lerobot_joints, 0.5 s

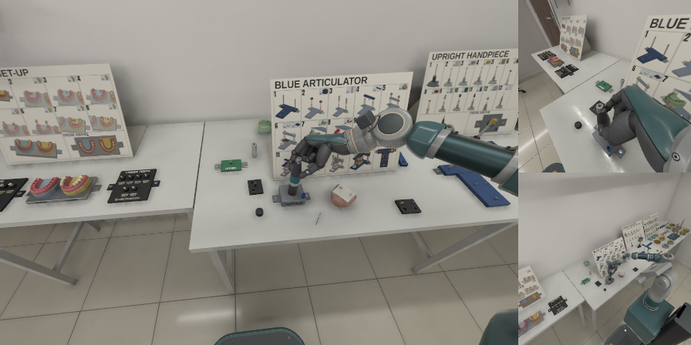R joints 93 73 -101 109 132 -43 -1, 470 -144 126, -33 59 -74, 87 49 0, 7, tips 11 32 122, 16 66 125, 6 44 65, -10 40 58, -21 41 53. Torso joints 563. Base. Head -6 49. Camera 129 -12 522, 65 -6 -75, -10 -100 0
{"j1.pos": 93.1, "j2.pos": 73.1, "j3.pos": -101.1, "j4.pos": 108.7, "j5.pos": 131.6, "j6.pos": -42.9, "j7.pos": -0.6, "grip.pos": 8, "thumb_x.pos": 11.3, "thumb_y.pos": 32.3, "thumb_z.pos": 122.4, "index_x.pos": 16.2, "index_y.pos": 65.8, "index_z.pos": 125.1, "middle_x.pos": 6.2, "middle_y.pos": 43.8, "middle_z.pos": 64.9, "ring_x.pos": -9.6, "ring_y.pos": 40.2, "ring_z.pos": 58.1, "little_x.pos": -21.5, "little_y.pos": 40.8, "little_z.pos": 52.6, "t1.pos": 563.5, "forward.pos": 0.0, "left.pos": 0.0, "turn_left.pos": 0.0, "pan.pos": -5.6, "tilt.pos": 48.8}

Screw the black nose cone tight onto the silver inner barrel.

{"j1.pos": 93.8, "j2.pos": 74.6, "j3.pos": -102.4, "j4.pos": 111.2, "j5.pos": 127.6, "j6.pos": -38.8, "j7.pos": 5.0, "grip.pos": 0, "thumb_x.pos": 22.0, "thumb_y.pos": 72.9, "thumb_z.pos": 99.9, "index_x.pos": 24.6, "index_y.pos": 20.7, "index_z.pos": 97.8, "middle_x.pos": 6.3, "middle_y.pos": 44.8, "middle_z.pos": 62.9, "ring_x.pos": -10.5, "ring_y.pos": 41.8, "ring_z.pos": 56.0, "little_x.pos": -21.6, "little_y.pos": 42.1, "little_z.pos": 50.5, "t1.pos": 565.3, "forward.pos": 0.1, "left.pos": -0.1, "turn_left.pos": 0.0, "pan.pos": -5.6, "tilt.pos": 48.8}
